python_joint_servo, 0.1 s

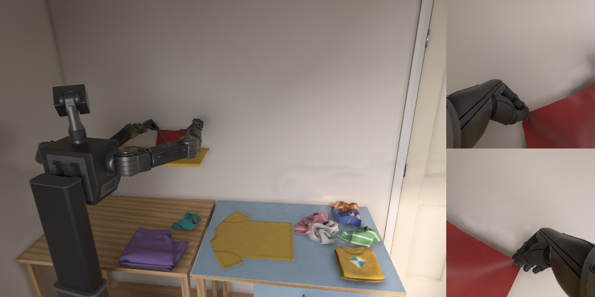R joints 85 32 -85 57 46 -9 47, 806 -181 1314, 65 30 -70, 70 12 70, 0, tips 11 40 104, 18 43 106, 3 38 105, -10 38 102, -23 40 92. L joints 56 14 -37 76 4 -37 54, 762 64 1313, 69 -36 -63, -70 -12 -70, 0, tips 11 -34 105, 17 -41 105, 4 -39 106, -11 -38 102, -23 -40 92. Torso joints 939. Base. Camera -928 -1002 1906, 87 33 -36, 33 -94 -5
right.servo_j([1.482, 0.564, -1.487, 0.988, 0.799, -0.159, 0.826])
right.gripper.move(0.000)
right.move_thumb(0.011, 0.040, 0.104)
right.move_index(0.018, 0.043, 0.106)
right.move_middle(0.003, 0.038, 0.105)
right.move_ring(-0.010, 0.038, 0.102)
right.move_little(-0.023, 0.040, 0.092)
left.servo_j([0.980, 0.239, -0.653, 1.319, 0.064, -0.638, 0.944])
left.gripper.move(0.000)
left.move_thumb(0.011, -0.034, 0.105)
left.move_index(0.017, -0.041, 0.105)
left.move_middle(0.004, -0.039, 0.106)
left.move_ring(-0.011, -0.038, 0.102)
left.move_little(-0.023, -0.040, 0.092)
torso.move(0.939)
base.move(0.000, 0.000, 0.000)

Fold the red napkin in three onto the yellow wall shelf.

right.servo_j([1.481, 0.554, -1.488, 0.973, 0.799, -0.155, 0.823])
right.move_thumb(0.014, 0.057, 0.098)
right.move_index(0.017, 0.034, 0.102)
right.move_middle(0.003, 0.034, 0.103)
right.move_little(-0.023, 0.040, 0.091)
left.servo_j([0.982, 0.235, -0.652, 1.305, 0.059, -0.629, 0.944])
left.move_thumb(0.014, -0.052, 0.098)
left.move_index(0.017, -0.033, 0.102)
left.move_middle(0.004, -0.034, 0.102)
